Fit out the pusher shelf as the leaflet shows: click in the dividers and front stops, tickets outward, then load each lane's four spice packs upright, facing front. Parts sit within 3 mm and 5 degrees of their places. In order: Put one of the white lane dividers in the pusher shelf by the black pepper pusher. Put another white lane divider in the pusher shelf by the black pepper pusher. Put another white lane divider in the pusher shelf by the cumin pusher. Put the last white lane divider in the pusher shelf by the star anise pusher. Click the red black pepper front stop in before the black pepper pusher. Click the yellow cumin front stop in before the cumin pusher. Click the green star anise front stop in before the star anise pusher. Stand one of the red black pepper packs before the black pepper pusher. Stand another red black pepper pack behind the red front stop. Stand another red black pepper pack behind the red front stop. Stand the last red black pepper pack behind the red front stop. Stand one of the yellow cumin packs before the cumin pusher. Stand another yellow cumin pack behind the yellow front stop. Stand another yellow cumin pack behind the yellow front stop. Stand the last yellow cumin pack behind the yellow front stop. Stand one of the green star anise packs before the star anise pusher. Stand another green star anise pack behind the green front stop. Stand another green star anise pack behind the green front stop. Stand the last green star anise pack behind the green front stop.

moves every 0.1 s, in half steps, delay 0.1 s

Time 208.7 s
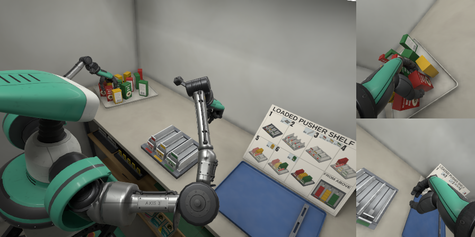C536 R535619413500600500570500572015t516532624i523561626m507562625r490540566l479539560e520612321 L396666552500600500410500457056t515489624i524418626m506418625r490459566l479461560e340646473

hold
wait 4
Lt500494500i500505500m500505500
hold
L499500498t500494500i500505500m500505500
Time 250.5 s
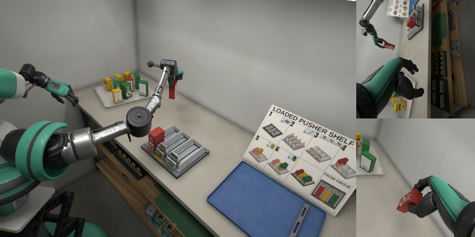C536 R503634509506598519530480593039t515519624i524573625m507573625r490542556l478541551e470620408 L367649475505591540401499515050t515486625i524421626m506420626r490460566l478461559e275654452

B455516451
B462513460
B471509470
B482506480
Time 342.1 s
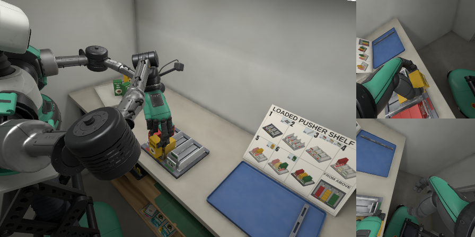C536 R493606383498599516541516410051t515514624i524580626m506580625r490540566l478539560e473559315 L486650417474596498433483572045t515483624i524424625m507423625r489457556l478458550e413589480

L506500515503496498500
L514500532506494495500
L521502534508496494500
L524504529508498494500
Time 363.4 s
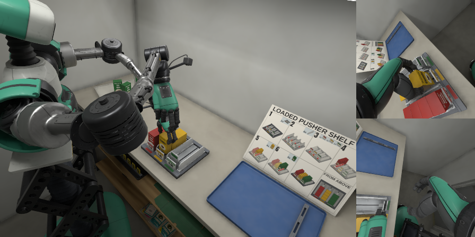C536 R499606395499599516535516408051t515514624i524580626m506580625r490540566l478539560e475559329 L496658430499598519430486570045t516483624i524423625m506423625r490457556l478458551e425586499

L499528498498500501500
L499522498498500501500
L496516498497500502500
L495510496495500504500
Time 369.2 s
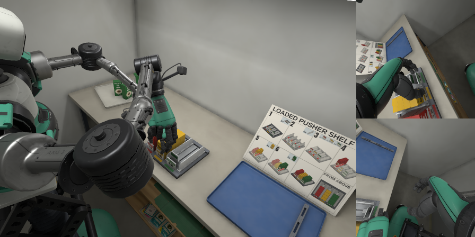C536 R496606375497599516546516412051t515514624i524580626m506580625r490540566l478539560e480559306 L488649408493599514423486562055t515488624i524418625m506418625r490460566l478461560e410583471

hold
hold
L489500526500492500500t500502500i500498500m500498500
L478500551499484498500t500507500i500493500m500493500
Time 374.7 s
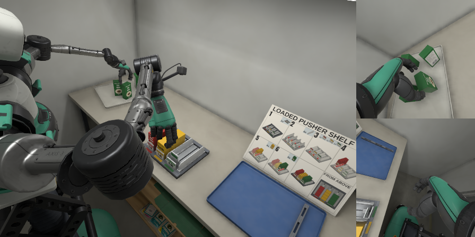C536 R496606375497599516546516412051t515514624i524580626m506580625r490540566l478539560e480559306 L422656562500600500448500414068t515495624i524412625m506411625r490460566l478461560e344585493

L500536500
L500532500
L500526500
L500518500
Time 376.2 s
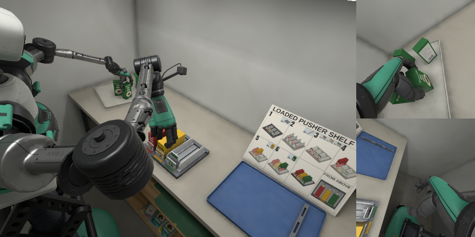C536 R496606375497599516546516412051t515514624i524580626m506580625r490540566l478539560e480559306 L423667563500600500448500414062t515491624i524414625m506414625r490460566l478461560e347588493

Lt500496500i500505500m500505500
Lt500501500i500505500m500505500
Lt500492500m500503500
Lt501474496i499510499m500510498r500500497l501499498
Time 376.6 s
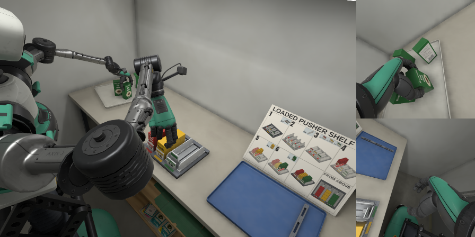C536 R496606375497599516546516412051t515514624i524580626m506580625r490540566l478539560e480559306 L423667563500600500448500414055t515489624i524418625m506418625r490460566l478461560e347588493

Lt503458489i498517497m499516495
Lt504457487i498520497m499519495r500500497l501499497
Lt504457486i498523496m499522494r500500497l501500498
Ll500500498
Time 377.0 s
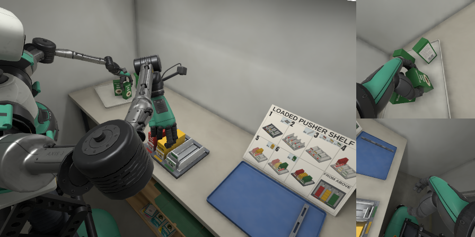C536 R496606375497599516546516412051t515514624i524580626m506580625r490540566l478539560e480559306 L423667563500600500448500414051t515485624i523419625m506419625r490460563l479460557e347588493

Li499524495r500500497l500500498
Lr500500497l500500498
L500498500
L500492500r500499497l500499498
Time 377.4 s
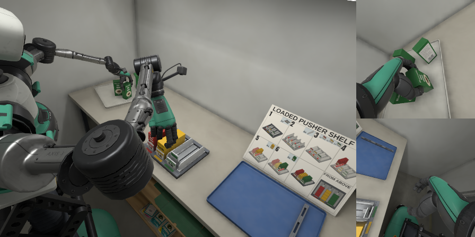C536 R496606375497599516546516412051t515514624i524580626m506580625r490540566l478539560e480559306 L423667563500600500448500414050t515485624i524419625m506419625r490460560l479460555e347588493

L500480500
L500456500
L500436500r500499498l500499498
L500426500
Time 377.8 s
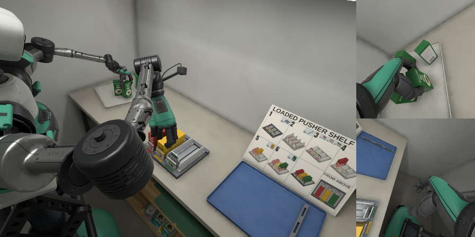C536 R496606375497599516546516412051t515514624i524580626m506580625r490540566l478539560e480559306 L423662563500600500448500414050t515485624i524420625m506419625r490459557l478459553e345587493

L500426500
L500430500r500498499
L500438500e493482500
L500454500
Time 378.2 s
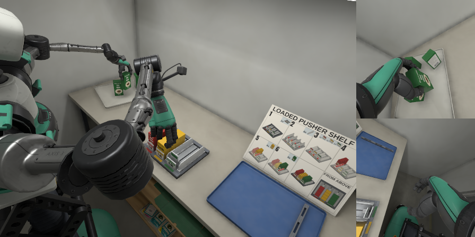C536 R496606375497599516546516412051t515514624i524580626m506580625r490540566l478539560e480559306 L423646563500600500448500414050t515485624i524420625m506419625r490458556l478458551e342584493

L502464499
L500478500
L500486500
L500494500
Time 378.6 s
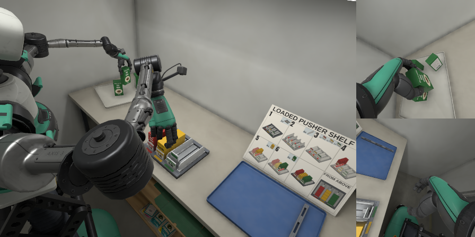C536 R496606375497599516546516412051t515514624i524580626m506580625r490540566l478539560e480559306 L423639563500600500448500414050t515485624i524420625m506419625r490457555l478458551e341582493

L500496500
hold
hold
hold
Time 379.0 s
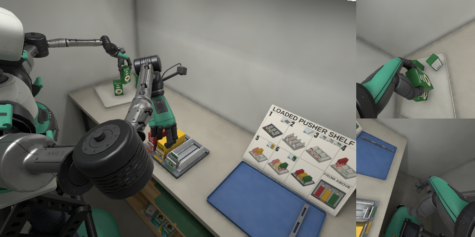C536 R496606375497599516546516412051t515514624i524580626m506580625r490540566l478539560e480559306 L423638563500600500448500414050t515485624i524420625m506419625r490457555l478458551e341582492

L514498475500508500500
L529498448500518500500
L539498426500526500500
L549496411500530500500
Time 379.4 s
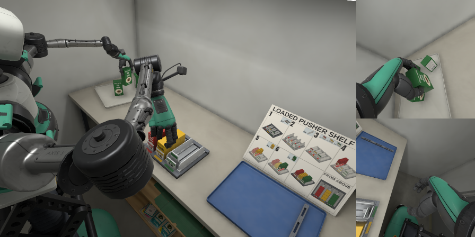C536 R496606375497599516546516412051t515514624i524580626m506580625r490540566l478539560e480559306 L427638555500600500441500419050t515485624i524420625m506419625r490457555l478458551e340582492

L551496404500532500500
L553496403498534501500
L553498403497534500500
L553498403497532500500e514492505
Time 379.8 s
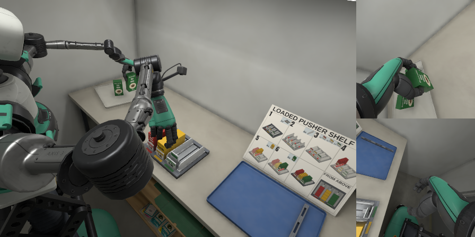C536 R496606375497599516546516412051t515514624i524580626m506580625r490540566l478539560e480559306 L438637535499600500423500436050t515485624i524420625m506419625r490457555l478458551e339582492

L550496403498532501500
L550496403500534500500
L550498403499532498500
L550498403497532500500
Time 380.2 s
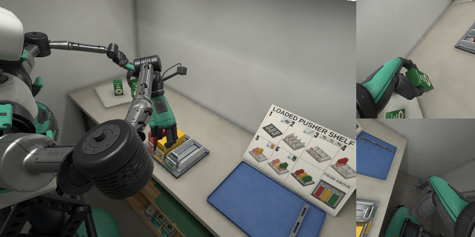C536 R496606375497599516546516412051t515514624i524580626m506580625r490540566l478539560e480559306 L450637514499600501410500457050t515485624i524420625m506419625r490457555l478458551e343581493

L550496403498532501500e539490506
L547496402500532500500
L547494402499532498500
L547496402497532500500
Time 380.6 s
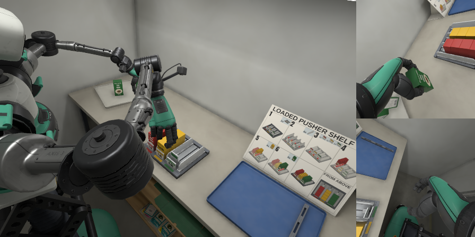C536 R496606375497599516546516412051t515514624i524580626m506580625r490540566l478539560e480559306 L460636493499600500402499480050t515485624i524420625m506419625r490457555l478458551e352580494

L546498401498532501500
L546496401500532500500e559490496
L543496400500532500500
L543496400499530498500
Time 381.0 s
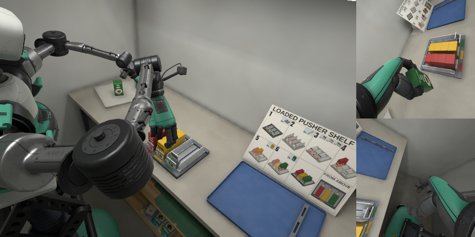C536 R496606375497599516546516412051t515514624i524580626m506580625r490540566l478539560e480558306 L471635472499600500400499504050t515485624i524420625m506419625r490457555l478458551e364579494

L542500399499530498500
L540496400500532500500e568494481
L541496402500532500500
L540498400499532498500
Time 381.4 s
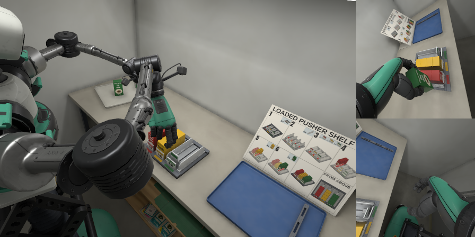C536 R496606375497599516546516412051t515514624i524580626m506580625r490540566l478539560e480558306 L480635450498600501404498528050t515485624i524420625m506419625r490457555l478458551e379578491

L539500398499532498500
L539500401499532498500e573504461
L537502402500530500500e569502456
L537506405500530500500e570512450
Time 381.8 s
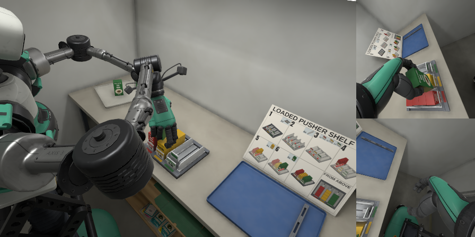C536 R496606375497599516546516412051t515514624i524580626m506580625r490540566l478539560e480558306 L489635428499600501413498550050t515485624i524420625m506419625r490457555l478458551e395579483

L534512412499528498500e561516452
L529522421499524498500
L523530440499520498500
L516542458499514498500
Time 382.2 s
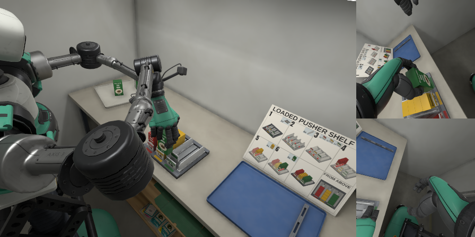C536 R496606375497599516546516412051t515514624i524580626m506580625r490540566l478539560e480559306 L496639410498600501425498566050t515485624i524420625m506419625r490457555l478458551e409582473

L508546471499508498500
L504538482500506500500
L503526490
L501514494
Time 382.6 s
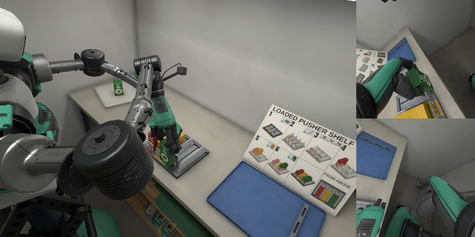C536 R496606375497599516546516412051t515514624i524580626m506580625r490540566l478539560e480559306 L498648404498600501430498571050t515485624i524420625m506419625r490457555l478458551e413588467

L502506499500500497500
L500502500
hold
hold
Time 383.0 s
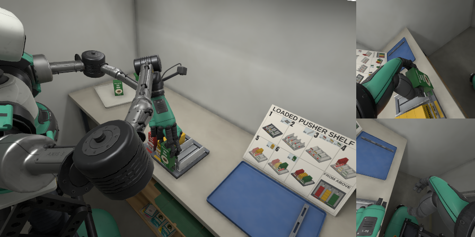C536 R496606375497599516546516412051t515514624i524580626m506580625r490540566l478539560e480559306 L499650404499600502430498571050t515485624i524420625m506419625r490457555l478458551e414589466

L500500500
Lt505458485i497523495m500521494
hold
hold
L507500512504500505500
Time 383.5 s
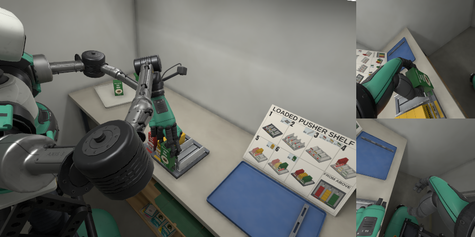C536 R496606375497599516546516412051t515514624i524580626m506580625r490540566l478539560e480559306 L499650404499600502430498571050t516485624i523419625m506419625r490457555l478458551e414590466

L515502526508500507500
L522502529508500501500e507492490
L525504526506500495500e504494492
L527504530507500492500
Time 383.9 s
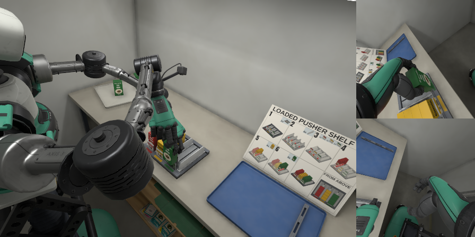C536 R496606375497599516546516412051t515514624i524580626m506580625r490540566l478539560e480559306 L502650409497600506430494571050t516485624i523419625m506420625r490457555l478458551e415589465

L527506530508500491500
L526506528508500491500
L526506525507500492500
L518514517506500495500
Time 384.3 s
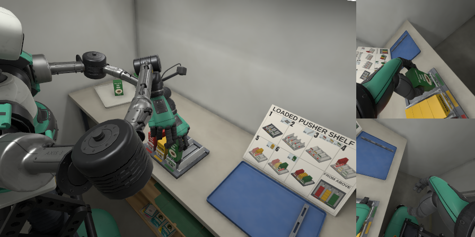C536 R496606375497599516546516412051t515514624i524580626m506580625r490540566l478539560e480558306 L508651415503599511430494571050t517485624i523419625m507420625r490457555l478458551e416589463

L508522507t502458486
L501530502
L496534498
L496534498
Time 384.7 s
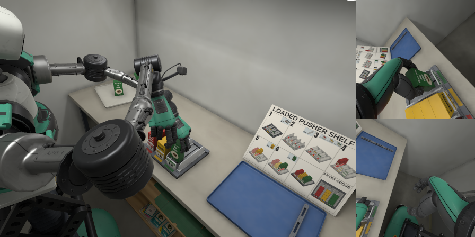C536 R496606375497599516546516412051t515514624i524580626m506580625r490540566l478539560e480558306 L509657417504599513430493571050t516485624i523419625m507419625r490457555l478458551e417592462

L499532498499500498500
L499528498498500501500
L499522498497498502500e504506495
L498514497497498502500
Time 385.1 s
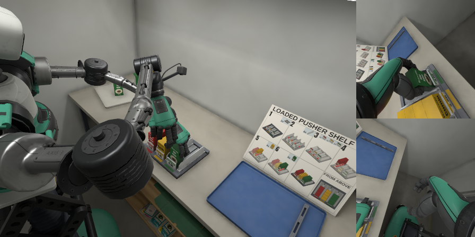C536 R496606375497599516546516412051t515514624i524580626m506580625r490540566l478539560e480558306 L509663416503599512430494571050t516485624i523419625m507419625r490457555l478458551e417596461

L496510498495500504500
L495506496496500505500
L495506496496500505500
L496506495
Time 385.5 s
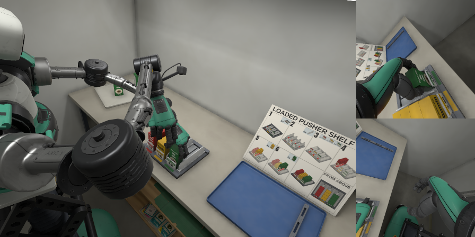C536 R496606375497599516546516412051t515514624i524580626m506580625r490540566l478539560e480558306 L508665415500600509430494571050t516485624i523420625m507420625r490457555l478458551e417597460

hold
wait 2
L497504500t501478496i499512499m500511498
L497500500t501500500i500501500m500501500
L500500500t500501500i500499500m500499500
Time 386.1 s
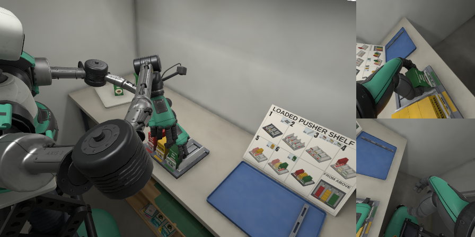C536 R496606375497599516546516412051t515514624i524580626m506580625r490540566l478539560e480558306 L508665415500600508430494571051t516485624i523419625m507419625r490457555l478458551e417597460

Lt500501500i500498500m500498500
L500492500t499500500i500498500m500498500
L500482500t499501500i500498500m500498500
L502470499t499506499i500494500m500495500r500502504l500501503
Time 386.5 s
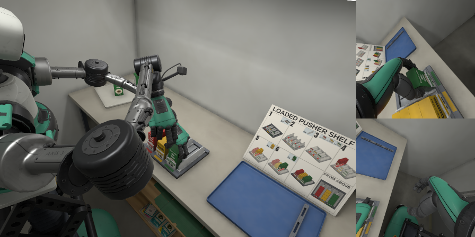C536 R496606375497599516546516412051t515514624i524580626m506580625r490540566l478539560e480558306 L508664415499600508430494571057t516489624i523417625m507417625r490457555l478458551e417597460

L502462499i500495500
L500458500t499502500i500498500m500498500r500502507l501502506
L499460498t500499501i500502500m500502500r500500504l500500503
L499468498t500497501i500504500m500503500r500500504l500500503
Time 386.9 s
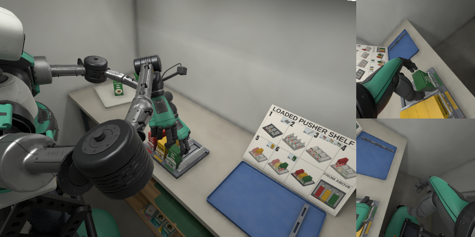C536 R496606375497599516546516412051t515514624i524580626m506580625r490540566l478539560e480558306 L508656415499600508430494571066t515493624i523412625m507413625r490459561l478460555e417593461

L500474500t500498500l500500502
L500486500r500500502
Lr500500502
Ll501500501
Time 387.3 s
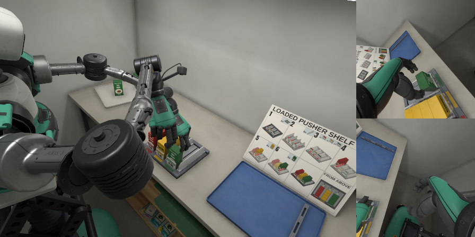C536 R496606375497599516546516412051t515514624i524580626m506580625r490540566l478539560e480558306 L508651415499600508430494571060t515491624i523416625m507415625r490459564l478460558e417591462

Lr500501501
L497498502t500503500i500497500m500498500r500501501
L492490516500496500500t500505500i500495500m500496500l500501501
L485482536500492500500t500504500i500496500e478482531
L471486564500488500500e463480550
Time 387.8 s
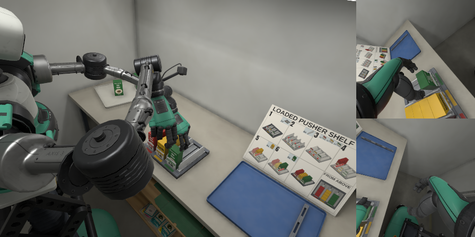C536 R496606375497599516546516412051t515514624i524580626m506580625r490540566l478539560e480558306 L507650417499600508428494570066t515494624i523412625m507413626r490460566l479461559e416590463

L458494584500484500500e445486563
L452500593500482500500e436492565
L450500597499482498500e433492560
L449502598500482500500e431494554
